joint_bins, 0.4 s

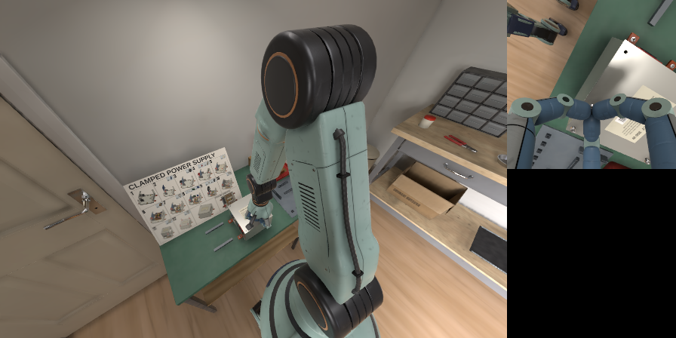R joints 8 20 143 0 13 -7, 287 -42 112, -1 -1 -100, 100 0 -1, 3, tips 0 -10 132, 9 5 132, -8 5 132. Torso joints 317. Base. Camera 34 165 769, 56 -39 -73, -57 -82 0

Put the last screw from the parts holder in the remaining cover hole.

89 130 128 117 126 177 0 128 128 128 128 128 128 128 128 128 128 128 128 128
